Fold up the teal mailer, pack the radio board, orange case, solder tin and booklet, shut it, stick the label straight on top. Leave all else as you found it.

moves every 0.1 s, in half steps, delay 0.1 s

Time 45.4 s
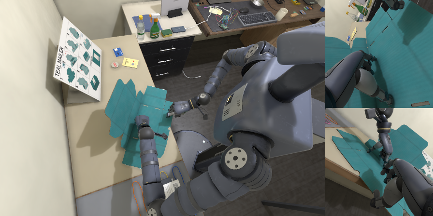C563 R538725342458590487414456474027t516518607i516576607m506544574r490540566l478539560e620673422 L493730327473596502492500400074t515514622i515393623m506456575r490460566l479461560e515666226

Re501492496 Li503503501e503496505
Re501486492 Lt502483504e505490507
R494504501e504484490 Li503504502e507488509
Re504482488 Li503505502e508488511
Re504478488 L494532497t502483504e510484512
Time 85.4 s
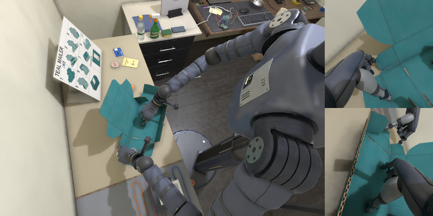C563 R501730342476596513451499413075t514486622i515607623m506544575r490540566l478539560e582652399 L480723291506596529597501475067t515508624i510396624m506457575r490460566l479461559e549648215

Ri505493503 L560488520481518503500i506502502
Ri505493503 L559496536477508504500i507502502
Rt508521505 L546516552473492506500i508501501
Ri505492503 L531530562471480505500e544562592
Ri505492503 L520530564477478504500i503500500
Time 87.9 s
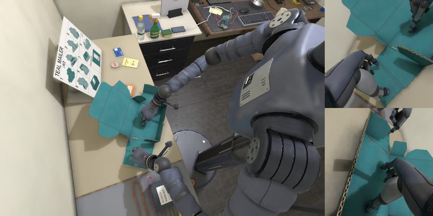C563 R501730342476596513451499413074t514486622i515606624m506544575r490540566l478539560e582651399 L495723283494600501585505448046t515495625i515411626m506457574r490460566l479461559e555643207

L484506475497524508500t500500497i500502495
Ri503488504 L481508479494524509500t500500495i500500496
L477512478494524509500t500496492i500504492
L475512480494526511500i500504492
L475512482492526511500t500495491i500504492
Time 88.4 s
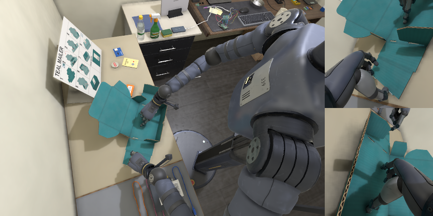C563 R501730342476596513451499413074t514486622i515606624m506544575r490540566l478539560e582651399 L491725276486599499570509429042t515492619i515415620m506456575r490460566l479461560e549636202

Rt508521505 L475514482492524511500t500495492i500504493
L478512484494520511500t500491497i501507499m500500498r500500498l500500499
L487508492497512506500t500499498i500501498m500500499r500500499l501500500
Ri504488504 Lt500497499i500503499l500500499
Lt500494498i500506498m500500497r500499498l500499498
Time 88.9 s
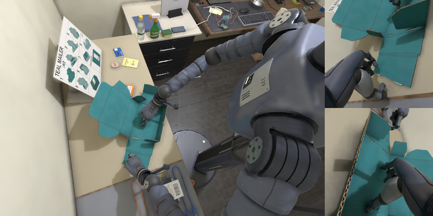C563 R501730342476596513451499413074t514485622i515606624m506544575r490540566l478539560e582651399 L486727272477597497555511417031t516485611i516421612m506456573r490460565l479461559e545633201

Rt507520505 Lt500502499i500499499m500500501r500500501l500500501
Lt500503499l500500501
hold
L497502504
hold
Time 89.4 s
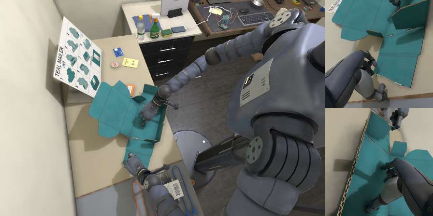C563 R501730342475596513451499413074t514485622i515606624m506544575r490540566l478539560e582651399 L487727272477597497556511418033t515486609i515420611m506456574r490460566l478461560e545633201

hold
hold
R510536504 L496518501
R510540504 L493530503t500494499i500506499m500500499r500500499l501500499
R509542506 L493534505t501497497i501503497m500500501r499500500l501500500
Ri505488503 L494530509t501494499i501505499m500500499r500500499l500500499
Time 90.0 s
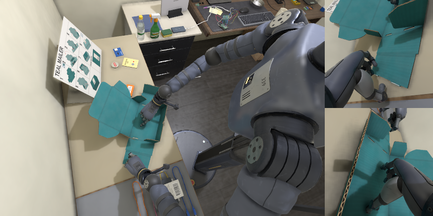C563 R501730341475596512451499413075t513485622i515605624m506544575r490540566l478539560e581651399 L487730272477597497555511418032t515485609i515421611m506456574r490460566l479461560e545636203

Rt508520505i505489503 L494518511t501488497i502511496m500500497r500500497l500500498
R509542506 L496510514t501500500i500499499m500499500r500500501l500500501
L497508516m500500501r500500501l500500501
L497506520t502505500
Rt508520505 L497506516
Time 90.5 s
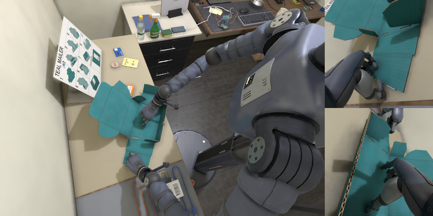C563 R501730341475596512451498413075t513484622i515605624m506544575r490540566l478539560e582651399 L487733275477597497556511418027t513482607i516425608m506456574r490460566l478461559e545639206

L498506514
Rt508520505 L498504512t506500499
Rt508519505i506489504 L498502512t507499499
Lt508499499
Rt508518505 L500502512
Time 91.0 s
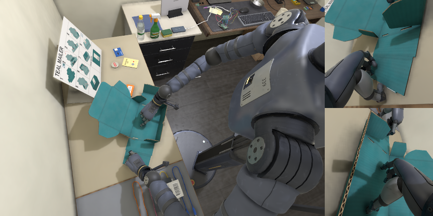C563 R501730341475596512451498413075t513484621i515604624m506544575r490540566l478539560e582651399 L487733275476597496555510417029t513484607i516423608m506456574r490460566l478461560e545639206

Ri506490503 Lt508498499
Rt508517504i506491503
L502498512509500497500t508498498
Rt507517504i506491503 L502494512517500495500t509498498
Rt507516504i506491503 L500492512523498494500
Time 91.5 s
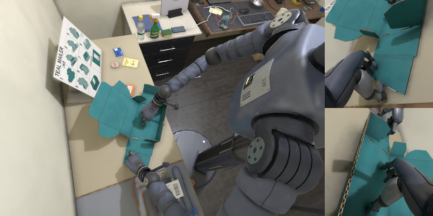C563 R501729341475596512451498413075t513484621i515605624m506544575r490540566l478539560e582651399 L487732275477597500555513417029t514484607i516423608m506456574r490460566l478461560e545638205

Ri506491503 L500490514527498494500t509498498
L502490514527498494500
L501490516528498492500t509497497
L501490518526498492500
L501488518525500494500
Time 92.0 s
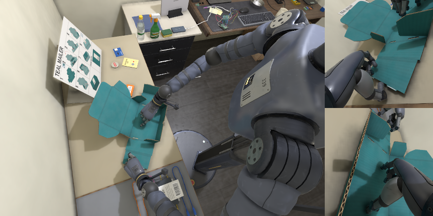C563 R501730341475596512451498413075t513484621i515605624m506544575r490540566l478539560e582651399 L487730275481596521556528422028t515482606i516423608m506456574r490460566l478461560e546637203

L501486520525500494500
Ri506491503 L500486522525498494500
Rt506515504 L500486522519498495500t508500498
L500484522515498496500
L500476524512496500500t507501499
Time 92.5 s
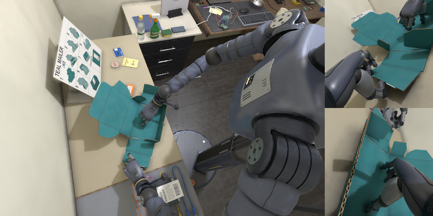C563 R501730341475596512451498413075t513484621i515605624m506544575r490540566l478539560e582651399 L487724276485591540557541429025t518480605i516423608m506456574r490460566l478461560e547636202

L502468525508496503500t505502500
L500462524501496504500t503503500
L500460524497500504500t499503500
Ri506491503 L502464525495500503500t498503500
L500468522494498501500t498507502i499496502
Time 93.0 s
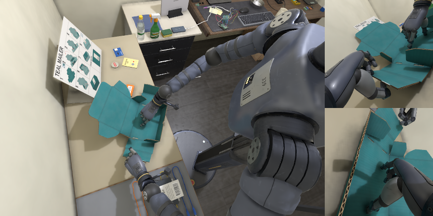C563 R501730341475596512451498413075t513484621i515606624m506544575r490540566l478539560e582652398 L489714282481589541556544430027t523482606i516423608m506456574r490460566l478461560e550634200

L497484508488490502500t499513511i499489515
L493500491485480504500t496518517i499487517
L495508481485474504500t495513515
L493510479483472503500t496504508
L491510478483472503500t500496502i500500501
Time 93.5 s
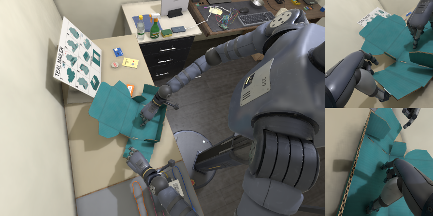C563 R501730341475596512451498413075t513484621i515606624m506544575r490540566l478539560e582652399 L489711281473593526566538435054t517502624i515409625m506456574r490460566l478461560e561637200

L491510480483472503500t502494501
L491510480483474503500t502495499e564534541
Ri506490503 L491510480483474505500t499497499e560532546
L491510480483472505500t498499499e560534556
Ri506489503 L491516478485474504500t497501500e557534562
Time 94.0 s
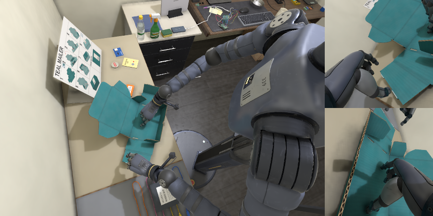C563 R501729341475596512451498413075t513484621i515606624m506544575r490540566l478539560e582652399 L488713273465594501581531450047t517494624i515409625m506456574r490460566l478461560e582648213

Ri506488504 L491526480489478502500t498502500e543530561
Ri506487504 L491538482494482501500t499502500
Ri506486504 L490546488
L491546493502498498500
L493530495
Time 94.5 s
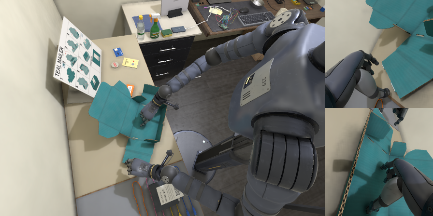C563 R501729341475596512451498413075t513484621i515605624m506544575r490540566l478539560e582652399 L487721268464593492586530459049t515496624i515409625m506456574r490460566l478461560e589653225

hold
hold
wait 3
L492504501
hold
L492504501
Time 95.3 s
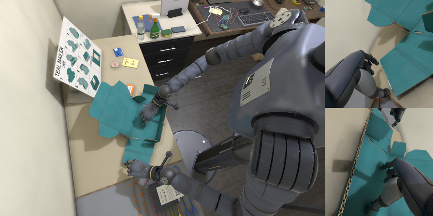C563 R501729341475596512451498413075t513484621i515605624m506544575r490540566l478539560e582652399 L487724268464593493586530460049t515496624i515409625m506456574r490460566l478461560e588654226

hold
hold
hold
hold
hold
hold
hold
hold
hold
hold
hold
hold
hold
hold
hold
hold
hold
Ri505486504
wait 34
Ri506486503
hold
hold
hold
